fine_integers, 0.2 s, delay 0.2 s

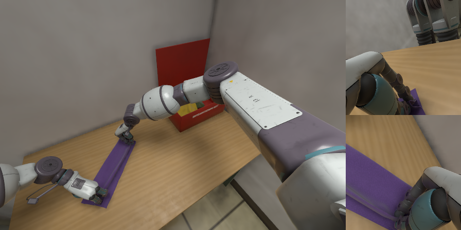R 636 149 832, -8 -19 -98, 43 88 -20, 0, tips 23 46 154, 32 63 155, 6 59 152. L 347 283 831, -8 -18 -98, 39 90 -20, 0, tips 19 -47 153, 34 -60 154, 4 -60 154. Base. Head -12 45. Camera 114 -17 1546, 69 -15 -71, -21 -98 0
63593,14916,83191,-6966,-30086,3103,0,2271,4612,15385,3186,6261,15496,584,5904,15207,34720,28250,83121,-6258,-30254,3060,0,1937,-4692,15329,3352,-6022,15392,442,-5993,15365,0,0,0,-2114,7861

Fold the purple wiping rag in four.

63728,15084,82493,-6967,-30060,3169,0,2522,7793,14054,2798,4101,14472,634,5489,14995,34753,28437,82424,-6280,-30208,3146,0,2452,-7798,14038,2832,-4357,14539,640,-5113,14891,-2,5,3,-2124,7857
